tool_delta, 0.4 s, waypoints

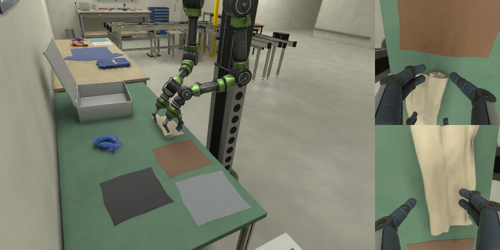R -130 758 1339, 0 100 0, 92 0 40, 83, tips 0 -51 146, 12 50 147, -12 49 147. L -54 735 1179, 0 100 0, -88 0 -47, 46, tips 0 32 145, 12 -31 147, -12 -31 146. Base. Camera 817, 2 51 86, 100 -4 0

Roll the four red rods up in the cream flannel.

R498499522500500499501t500500500i500500500m500500500 L501500501500500500501t500500499i500499500m500500500 B500500500
